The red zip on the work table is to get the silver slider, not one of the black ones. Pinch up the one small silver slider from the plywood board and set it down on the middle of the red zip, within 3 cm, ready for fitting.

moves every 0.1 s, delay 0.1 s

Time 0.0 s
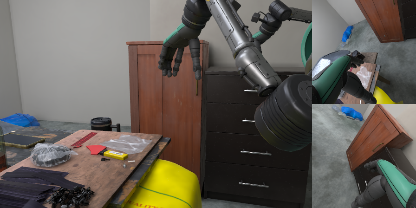C511 R594509510501600500452500588096t515488623i521606624m504606625r487607622l472604602e687469514 L518510423500600500549500413096t515512623i521394624m504394625r487393622l472396602e553519346

hold
Lm500502500
Li498500500m500519499r500511501l500502501
Li496500500m500544485r500542494l502524507
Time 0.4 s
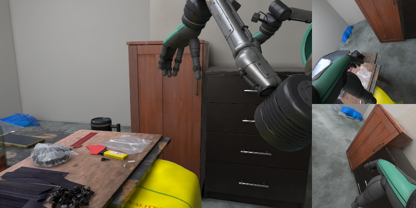C511 R594509510501600500452500588096t515488623i521606624m504606625r487607622l472604602e687469514 L518510423500600500549500413096t515512623i521394624m504395625r487393622l472396602e553519346

Li495500500m501556462r502564467l506554496
Li496500500m502543456r503553447l507562468
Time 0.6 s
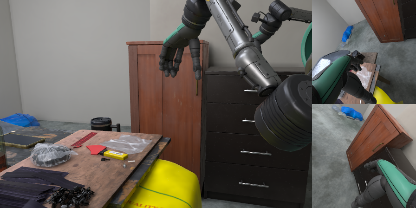C511 R594509510501600500452500588096t515488623i521606624m504606625r487607622l472604602e687469514 L518510423500600500549500413087t515512623i518395624m504426619r487420621l473409608e553519346

Lm502520467r502525452l504540454
Lm501505486l502514464
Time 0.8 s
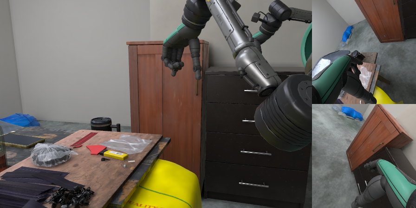C511 R594509510501600500452500588096t515488623i521606624m504606625r487607622l472604602e687469514 L518510423500600500549500413073t515512623i516395624m505454586r490460582l478458588e553519346

Lm501502493r500500493
Li500503501m500500495r500500498l501499493
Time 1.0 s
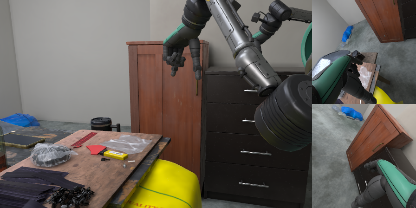C511 R594509510501600500452500588096t515488623i521606624m504606625r487607622l472604602e687469514 L518510423500600500549500413072t515512623i515395624m506457579r490460568l478462565e553519346

L497502497500497500500t500494501i500511501
L492505493500491500500t500489502i500516500r500500499
